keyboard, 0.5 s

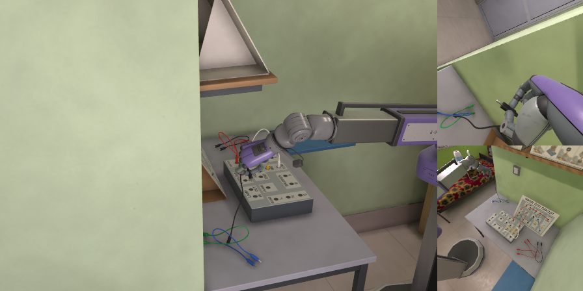R 88 779 1289, -14 86 48, -96 1 -29, 0, tips 18 37 104, 19 56 103, 7 32 70, -8 29 65, -17 31 56. Base. Camera 1928, 0 47 88, 100 0 0

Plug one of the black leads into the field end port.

> d27 r68 w6 i12 q20 j7 index -1 0 2
